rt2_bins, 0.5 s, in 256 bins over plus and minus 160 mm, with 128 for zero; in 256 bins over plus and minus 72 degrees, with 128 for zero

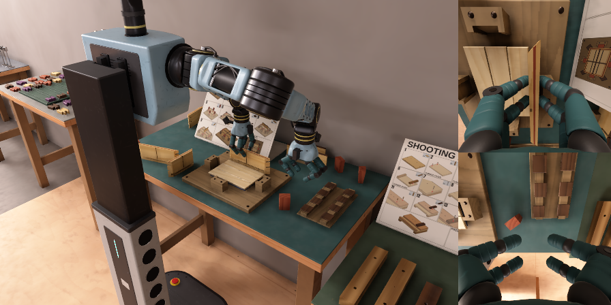R 260 -454 150, 0 0 -100, 0 -100 0, 32, tips 19 -24 109, 19 24 110, -19 24 109, -19 -25 109. L 374 -127 88, 0 -1 -100, 100 -1 0, 8, tips 19 11 130, 19 -13 131, -19 -13 130, -19 12 131. Base. Camera -592 -915 781, 65 58 -49, 65 -76 -4

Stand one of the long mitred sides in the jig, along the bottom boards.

0 128 128 128 128 128 128 181 128 128 128 128 128 128 128 128 128 128 128 128 128 128 123 128 128 128 255 128 128 128 128 128 128 128 128 128 128 128 128 128 128 128
